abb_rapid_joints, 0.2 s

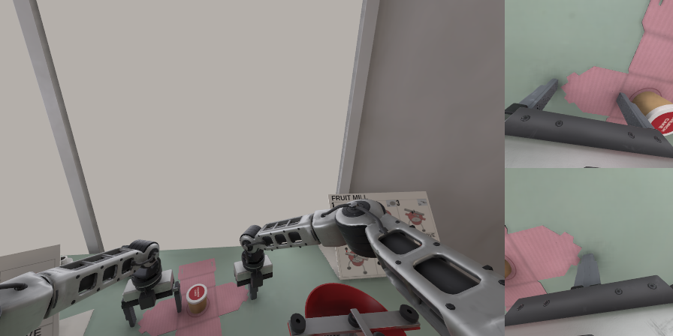R joints 86 25 -119 67 -81 61 -137, 533 -186 12, 0 0 -100, -5 -100 0, 0. L joints 81 5 -115 40 -74 66 -150, 575 95 14, -1 -2 -100, -6 -100 2, 110. Torso joints 433. Base. Camera 127 -33 554, 90 -34 -27, -35 -94 0
T_ROB_R: MoveAbsJ [86.0,25.2,-118.5,66.5,-80.8,60.9,-137.2], vmax, fine, tool0;
T_ROB_R: g_MoveTo 0.0;
T_ROB_L: MoveAbsJ [80.9,5.2,-114.9,39.8,-74.1,66.3,-150.3], vmax, fine, tool0;
T_ROB_L: g_MoveTo 109.6;
Set_torso [432.8];
Set_base [0.0,0.0,0.0];

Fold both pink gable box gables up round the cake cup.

T_ROB_R: MoveAbsJ [85.6,24.8,-118.5,65.8,-80.8,60.7,-137.5], vmax, fine, tool0;
T_ROB_L: MoveAbsJ [80.3,4.8,-114.8,38.6,-74.1,66.1,-151.0], vmax, fine, tool0;
Set_base [0.1,0.0,0.0];
